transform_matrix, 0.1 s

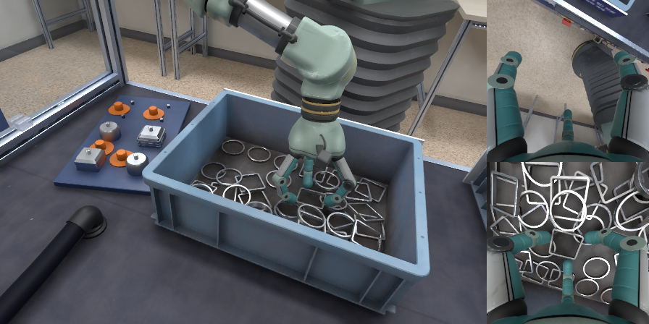R 353 -475 33, 24 -10 -97, -92 -35 -19, 57, tips 0 -36 138, 31 18 138, -32 18 138. L 481 108 377, 0 0 -100, 0 -100 0, 142, tips 0 82 147, 71 -41 147, -71 -41 147. Base. Camera 596 -815 443, -60 46 -65, 55 83 7
right matrix: 0.318 -0.917 0.240 0.353 -0.933 -0.348 -0.096 -0.475 0.172 -0.193 -0.966 0.033; gripper: 0.057; thumb: 0.000 -0.036 0.138; index: 0.031 0.018 0.138; middle: -0.032 0.018 0.138
left matrix: 1.000 0.001 -0.003 0.481 0.001 -1.000 0.001 0.108 -0.003 -0.001 -1.000 0.377; gripper: 0.142; thumb: 0.000 0.082 0.147; index: 0.071 -0.041 0.147; middle: -0.071 -0.041 0.147
base: 0.000 0.000 0.000

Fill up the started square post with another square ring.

right matrix: 0.317 -0.917 0.242 0.354 -0.932 -0.348 -0.098 -0.475 0.174 -0.194 -0.965 0.031; index: 0.032 0.018 0.138
left matrix: 1.000 0.002 -0.002 0.481 0.002 -1.000 0.001 0.108 -0.002 -0.001 -1.000 0.378
